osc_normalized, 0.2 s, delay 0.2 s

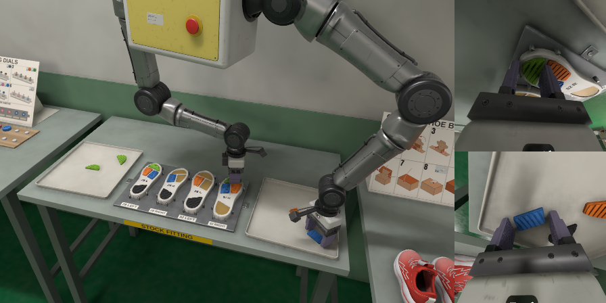R 24 -443 21, 0 0 -100, 59 81 0, 64. L 111 -101 47, 0 0 -100, -86 -51 0, 40. Base. Camera -726 -483 767, 74 37 -55, 47 -88 5

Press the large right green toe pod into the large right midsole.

[0.000, 0.000, 0.000, 0.000, 0.000, 0.000, 0.23, 0.022, 0.017, 0.033, 0.000, 0.000, 0.000, 0.16, 0.000, 0.000, 0.000]
